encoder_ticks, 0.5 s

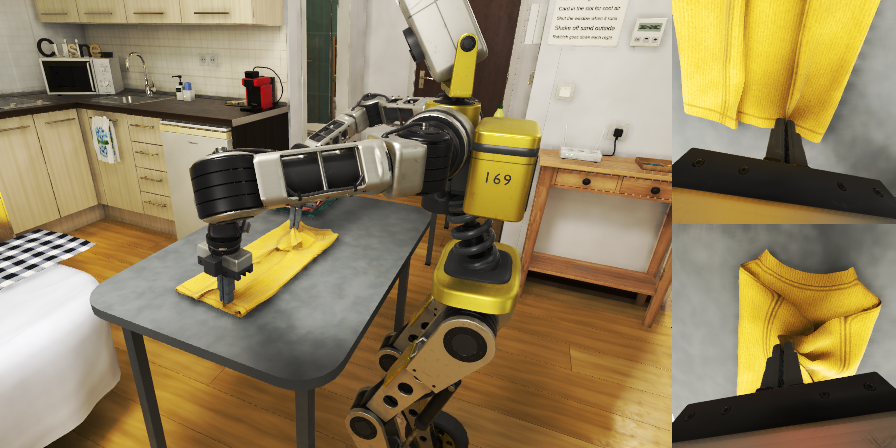R joints 87 29 -108 99 -105 69 -35, 458 -105 50, 15 -1 -99, -94 -32 -14, 3. L joints 91 52 -118 103 -100 61 -42, 433 251 29, 7 0 -100, -99 12 -7, 2. Torso joints 400. Base. Camera -72 853 545, 35 -84 -41, -92 -39 2
3035,2383,816,3170,853,2831,1654,3,3082,2637,707,3225,914,2742,1568,2,400,0,0,2048

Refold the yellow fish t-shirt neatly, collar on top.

3013,2373,803,3131,828,2797,1599,0,3070,2629,707,3210,904,2728,1567,3,400,0,0,2048
